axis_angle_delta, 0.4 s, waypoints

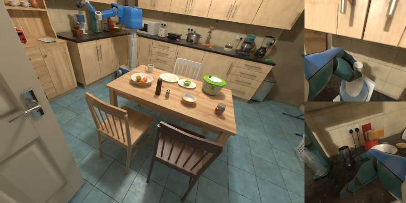R 479 -201 171, 39 73 -56, 88 -47 0, 96, tips 15 -12 123, 21 106 124, 4 106 125. L 643 476 415, 68 -46 -56, -66 -72 -20, 9, tips 14 -33 124, 21 -57 125, 4 -58 125. Base. Camera -1747 2121 525, 36 -73 -58, -85 -51 12

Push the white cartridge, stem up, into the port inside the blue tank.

right position: -0.1 0.0 0.1; rotation: 0.65 -0.60 0.47 0.1
left position: 2.8 0.2 -4.2; rotation: -0.32 0.92 0.22 3.3; gripper: 0.0; thumb: 0.2 -1.5 -0.5; index: 0.0 0.5 -0.2; middle: 0.0 0.5 -0.2
base: 0.0 0.0 0.0
